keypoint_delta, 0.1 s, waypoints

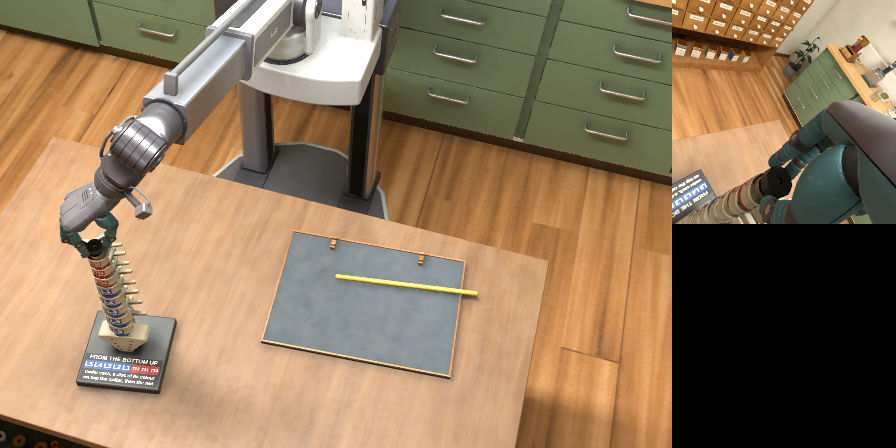R -389 1239 868, -1 100 0, -95 -1 -32, 23, tips 14 26 123, 24 65 123, 6 64 123, -8 28 67, -17 31 57. Base. Camera 1615, 2 80 60, 100 -3 0

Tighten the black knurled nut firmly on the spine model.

R500500500491501520507501479t500497500i500503500m500503500r500500500l500500500 B500500500
